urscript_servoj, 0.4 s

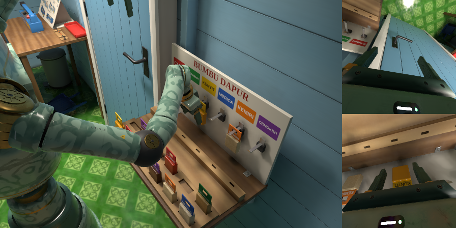R joints 64 28 -58 81 79 -103 74, 604 -193 126, 34 0 -94, -1 100 -1, 71. L joints 131 25 -103 79 150 -122 102, 522 164 445, 18 14 -97, -16 98 11, 110. Torso joints 381. Base. Camera 98 -777 780, 44 63 -64, 82 -57 0
servoj([1.1107, 0.4916, -1.0048, 1.4222, 1.3743, -1.8050, 1.2884]) # right
rq_move(90) # right
servoj([2.2906, 0.4296, -1.8063, 1.3828, 2.6248, -2.1330, 1.7785]) # left
rq_move(0) # left
set_torso([0.381])
set_base([0.000, 0.000, 0.0000])

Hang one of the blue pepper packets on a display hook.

servoj([1.0089, 0.6800, -1.0392, 1.8603, 1.4728, -1.9449, 1.6012]) # right
set_base([0.000, 0.000, 0.0001])
